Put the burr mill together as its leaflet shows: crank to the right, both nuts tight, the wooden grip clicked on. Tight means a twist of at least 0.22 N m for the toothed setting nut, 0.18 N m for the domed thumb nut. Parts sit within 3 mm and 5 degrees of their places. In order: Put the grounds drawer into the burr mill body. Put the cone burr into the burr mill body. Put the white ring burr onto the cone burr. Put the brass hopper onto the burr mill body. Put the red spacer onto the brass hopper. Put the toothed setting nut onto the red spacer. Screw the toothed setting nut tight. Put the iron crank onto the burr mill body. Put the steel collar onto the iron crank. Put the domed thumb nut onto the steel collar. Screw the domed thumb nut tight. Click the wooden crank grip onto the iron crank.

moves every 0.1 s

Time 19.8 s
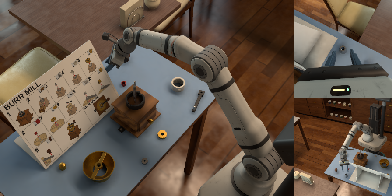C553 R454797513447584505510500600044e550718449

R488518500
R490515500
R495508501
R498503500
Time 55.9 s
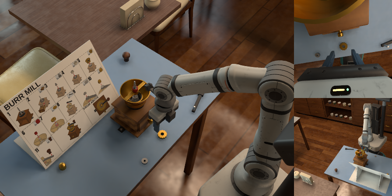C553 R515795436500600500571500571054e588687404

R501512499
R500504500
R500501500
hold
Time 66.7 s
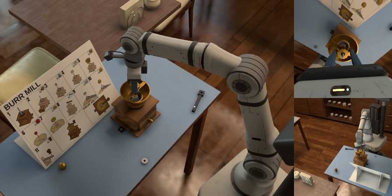C553 R488761459500600500488500599045e570693415

R501500500500444500500
R500500500500444500500
R500500500500443500500
R500499500501443500500
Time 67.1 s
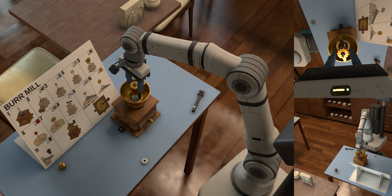C553 R488761459500600499428501569045e570693416

R500500500501443500500
R500500499500445500500
R500500500500451500500
R500500500500461500500
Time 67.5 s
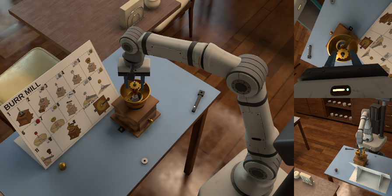C553 R488762459501600500400501491045e570693415

R501499500500477500500
R500500500500491500500
hold
R500500500500500500479
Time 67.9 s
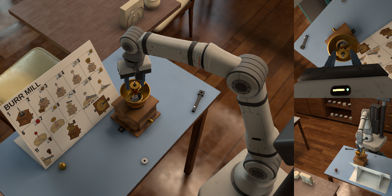C553 R488761459501600500404500471045e570693415

hold
hold
hold
hold
hold
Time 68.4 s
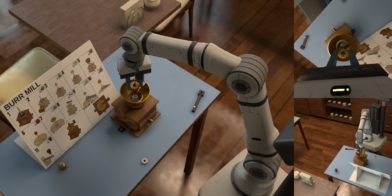C553 R489761459501600500404501471035e570693416

R500500500500514501500
R500500500500530501500
R500500500500544500500
R500500500499551500500
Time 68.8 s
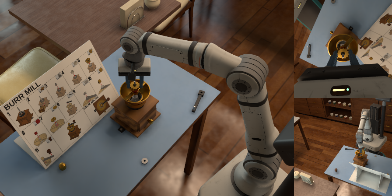C553 R489761459500600500400500505035e570693415

R500500500499556500500
R500500500500557500500
R500500500500557500500
R500500500500556500500
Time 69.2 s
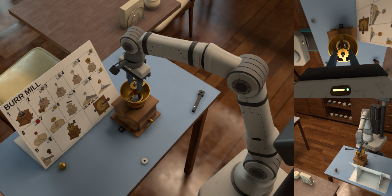C553 R489762459500600500433500574035e570693415

R500500500500556500500
R500500500500557500500
R500500500500557500500
R499500500500557500500
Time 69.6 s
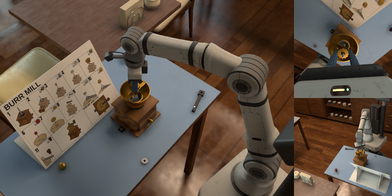C553 R489762459500600500495500600035e570693415

R499500500500556500500
R499500500500556500500
R500500500500557501500
R500500500500557501500
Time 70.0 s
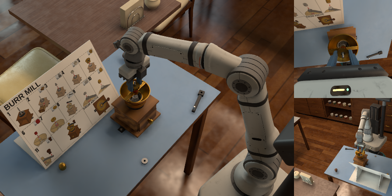C553 R489762459500600500567500574035e570693415

R500500500500557500500
R500500500499556500500
R500500500499556500500
R500500500500557500500
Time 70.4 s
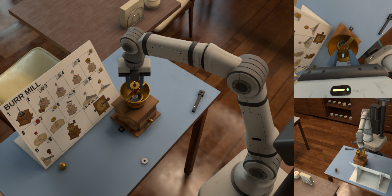C553 R489762459500600500600500505035e570693415

R500500500500557501500
R500500500500557501500
R500500500500556500500
R500500500500556500500
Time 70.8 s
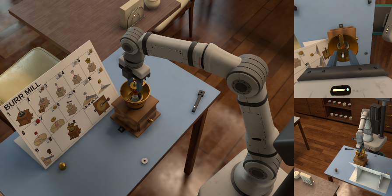C553 R488762459500600500574500432035e570693415

R500500500500557500500
R500500500500556500500
R500500500500549500500
R500500500500539500510
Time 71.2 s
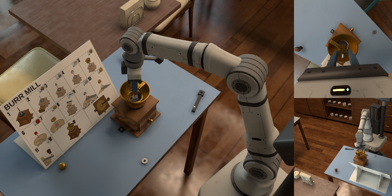C553 R488762459501600500498500400035e570693415

R500500500500523500500
hold
R500500500500502500500
hold
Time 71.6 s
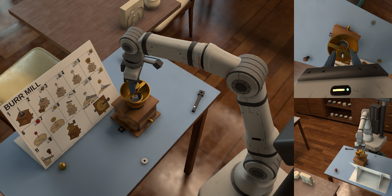C553 R488762459501600500477500403045e570693416

hold
R500499500500485500500
R500499500500470500500
R500500500500456500500
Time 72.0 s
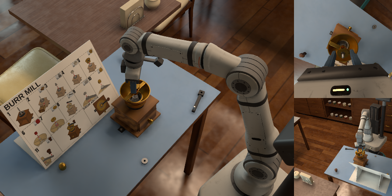C553 R488762459501600500496500400045e570693416

R500500500500449500500
R500500500500444500500
R500500500500443501500
R501500500500444501500
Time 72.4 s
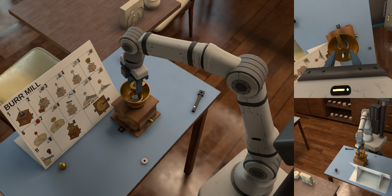C553 R488762459500600500565500424045e570693415

R501499500500444500500
R500499500500444500500
R500500500500443500500
R500500500501443500500
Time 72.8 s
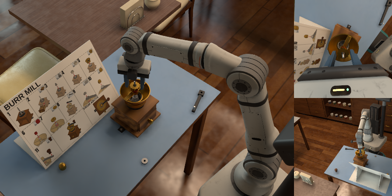C553 R488762459500600500600500492045e570693415

R500500500501443500500
R500500499500444500500
R500500500500444500500
R500499500500444500500
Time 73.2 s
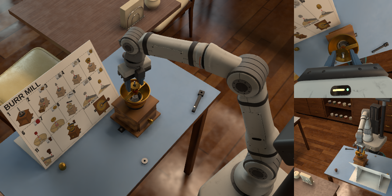C553 R488762459500600500576500565045e570693415

R500499500501443500500
R500500500501443500500
R500500500500443500500
R500500500500444500500
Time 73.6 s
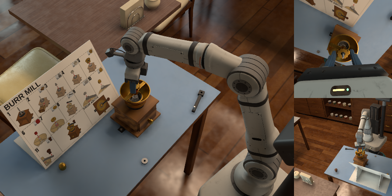C553 R488762459500600500507500600045e570693415

R500500500500444500500
R501500500501444500500
R501500500501443500500
R500500500501443500500
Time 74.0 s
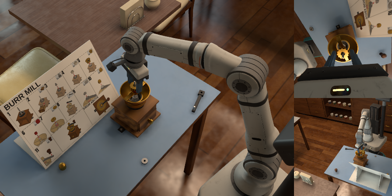C553 R488762459500600500443500582045e570693415

R500499500500444500500
R500499500500444500500
R500500500500445500500
R500500500500451500500
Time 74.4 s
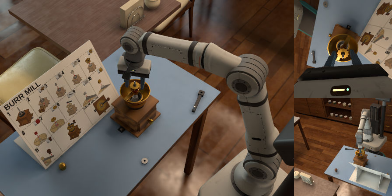C553 R489762459500600500400500508045e570693416

R500500500500460500500
R500500500500477500500
R500500500500491500500
hold
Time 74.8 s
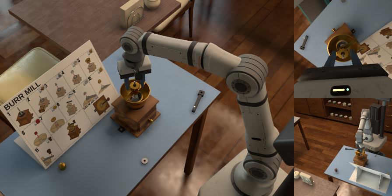C553 R488762459500600499404500471045e570693416

R500500500500500500479
hold
hold
hold
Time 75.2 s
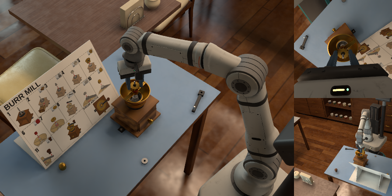C553 R489762459501600500404500471035e570693416

hold
hold
R500500500500514501500
R500500500500530500500
R500500500500544500500
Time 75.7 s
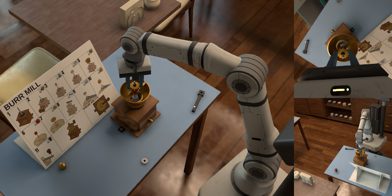C553 R489762459500600500401500489035e570693416

R500500500500551500500
R500500500500556500500
R500500500500557500500
R500500500500557500500
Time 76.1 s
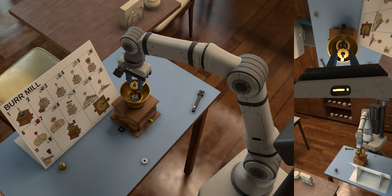C553 R489762459500600500420500559035e570693416

R500500500500556500500
R500500500500556500500
R500500500500556500500
R499500500500557500500
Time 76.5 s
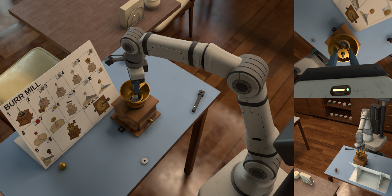C553 R489762459500600500485500599035e570693415

R499500500500557500500
R499500500500557500500
R499500500500556500500
R499500500500556500500
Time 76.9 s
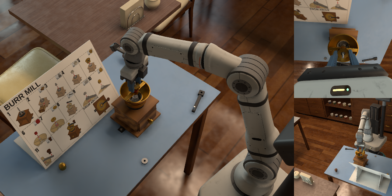C553 R489762459500600500559500580035e570693415

R500500500500557501500
R500500500500557501500
R500500500499557500500
R500500500499556500500
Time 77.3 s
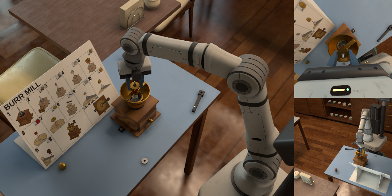C553 R489762459500600500599500514035e570693415

R500500500500557501500
R500500500500557501500
R500500500500557500500
R500500500500556500500
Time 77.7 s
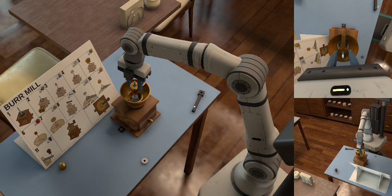C553 R488762459501600500580500440035e570693415

R500500500500556501500
R500500500500557501500
R500500500500556500500
R500500500500549500500
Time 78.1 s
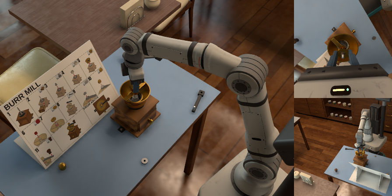C553 R488762459500600500524500403035e570693415

R500500500500539500510
R500500500500523500500
hold
R500499500500502500500
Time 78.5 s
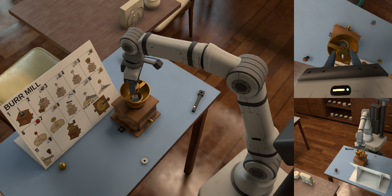C553 R488762459500600500478500403045e570693415

hold
hold
hold
R500500500500485500500
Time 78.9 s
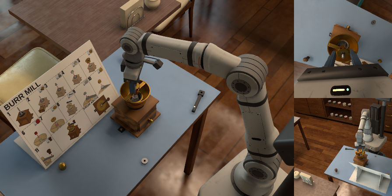C553 R488762459501600500478500402045e570693416

R500500500500469500500
R500500500500455500500
R501500500500447500500
R501500500500443500500
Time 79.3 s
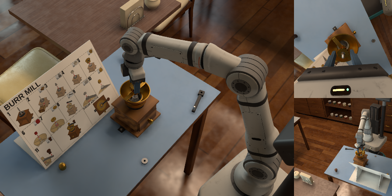C553 R489762459501600500541500409045e570693415

R500500500500442500500
R500500500500443500500
R500500500500442500500
R500499500500442500500
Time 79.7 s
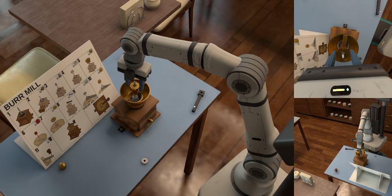C553 R489762459500600500594500467045e570693415

R500499500500442500500
R500500500500443500500
R500500500500442500500
R500500500500442500500
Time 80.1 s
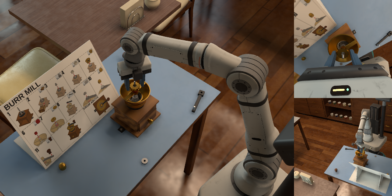C553 R488762459500600500589500545045e570693415

R500500500500442500500
R500500500500442500500
R500500500500442500500
R500500500500443500500
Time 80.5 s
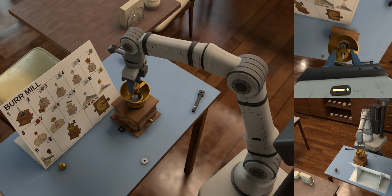C553 R488762459500600500529500596045e570693416

R501500500500443500500
R501499500500442500500
R500499500501442500500
R500500500501442500500
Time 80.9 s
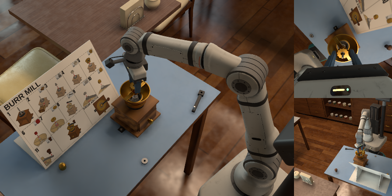C553 R488762459500600500452500588045e570693416

R500500499500442500500
R500500499500442500500
R500500500500442500500
R500500500500442500500
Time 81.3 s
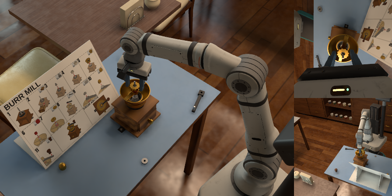C553 R489762459501600500403501526045e570693415

R500499500500442500500
R500499500500443501500
R500500500500444501500
R500500500500450500500
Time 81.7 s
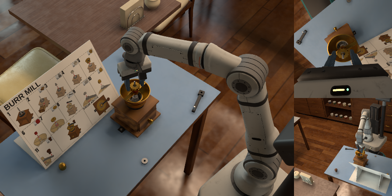C553 R488762459500600500414500450045e570693416

R500500500501459500500
R500500500500476500500
R501500500500491500500
hold
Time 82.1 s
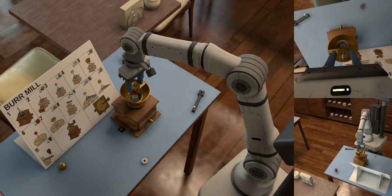C553 R489762459500600500432500427045e570693416

R500499500500500500479
R500499500
hold
hold
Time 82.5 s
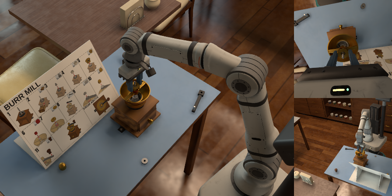C553 R488762459500600500432500427036e570693416

hold
hold
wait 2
R500500500500515500500
R500500500500531500500
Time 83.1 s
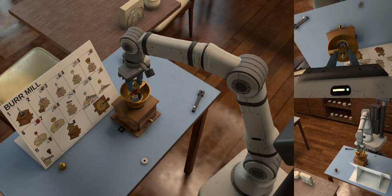C553 R488762459500600500423500436035e570693416

R500500500500545500500
R500500500500552500500
R500500500500557500500
R500500500500558500500
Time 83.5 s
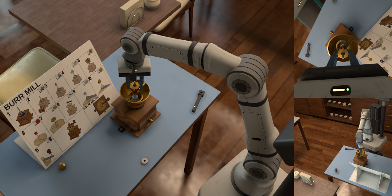C553 R489762459500600500400500503035e570693416

R500500500500558500500
R500500500500558500500
R500500500500558500500
R500500500500558500500
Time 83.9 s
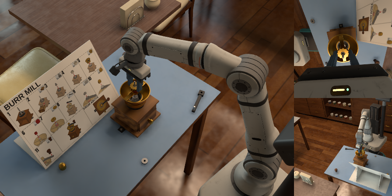C553 R489762459500600500433500574035e570693415

R500500500500558500500
R500500500499558500500
R499500500499557500500
R499500500500557500500
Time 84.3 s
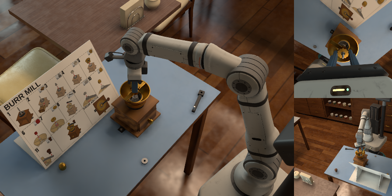C553 R489762459500600500507500600035e570693415

R499500500500558501500
R499500500500558501500
R499500500499558501500
R500500500499558500500
